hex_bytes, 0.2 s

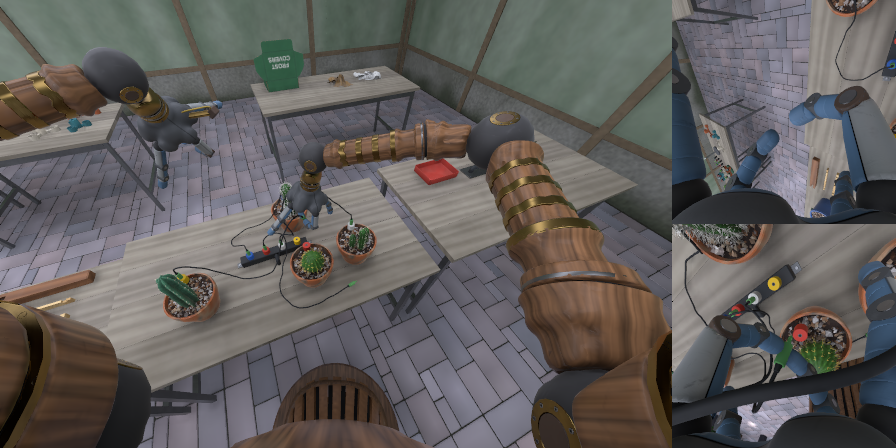R -118 633 533, -21 98 4, 53 14 -84, 8, tips 0 -14 162, 116 0 177, 1 14 162, -127 0 172. L -423 369 600, -17 81 56, 86 39 -31, 25, tips 0 22 163, 144 0 159, 0 -23 163, -140 0 163. Base. Camera 887, 0 77 63, 100 0 0

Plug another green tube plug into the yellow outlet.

79A72980390A808A5DFFF8008008008008008008008008007D18007E3800800800800800800DE4800800800800800800800800800800800800800800800
